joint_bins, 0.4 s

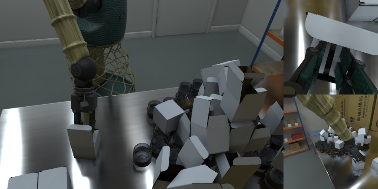R joints 160 38 -31 103 -65 -27 -109, 589 -793 108, 20 -37 -91, -89 -46 -1, 28. Torso joints 508. Camera 1022 -1154 768, -37 65 -66, 85 52 4

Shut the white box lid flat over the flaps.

130 106 119 140 153 138 189 92 128
